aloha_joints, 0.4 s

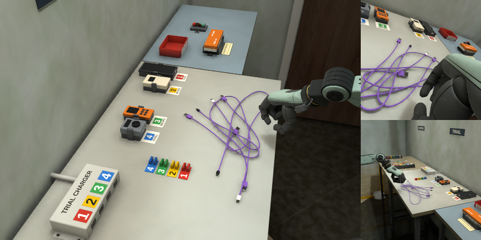R joints 37 -3 99 -21 -60 42, 453 -336 914, 13 -3 -99, 30 -95 7, 5, tips 22 39 128, 24 73 131, 8 52 89, -13 48 80. Torso joints 825. Base. Camera 952 418 1620, -20 -76 -62, -97 26 1
[0.646, -0.047, 1.725, -0.365, -1.044, 0.732, 0.04, 0.022, 0.039, 0.128, 0.024, 0.073, 0.131, 0.008, 0.052, 0.089, -0.013, 0.048, 0.080, 0.825, 0.000, 0.000, 0.000]

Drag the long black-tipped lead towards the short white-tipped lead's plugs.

[0.600, -0.013, 1.622, -0.122, -0.891, 0.365, 0.04, 0.022, 0.039, 0.128, 0.024, 0.074, 0.130, 0.008, 0.052, 0.090, -0.013, 0.048, 0.079, 0.825, 0.000, 0.000, 0.000]
